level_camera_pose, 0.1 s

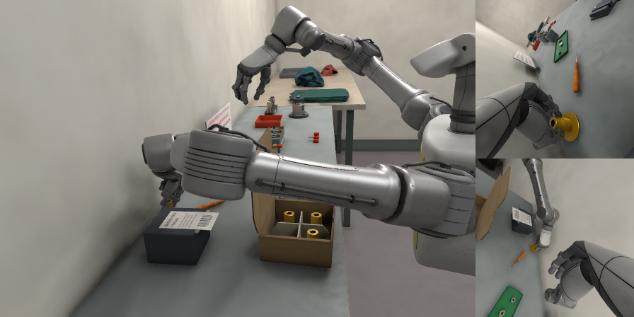R 24 207 1122, -20 93 32, -85 0 -52, 28, tips 15 28 134, 26 72 135, 7 72 135, -11 43 71. L -227 468 984, -35 93 12, -30 1 -95, 18, tips 15 -31 134, 26 -65 135, 7 -64 135, -11 -43 69. Base. Camera 509, -2 33 94, 100 7 0
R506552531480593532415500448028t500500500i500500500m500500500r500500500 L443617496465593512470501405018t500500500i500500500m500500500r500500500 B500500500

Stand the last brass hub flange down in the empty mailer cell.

L443617496465593512470501405003t502482495i498510497m500507497r500500498
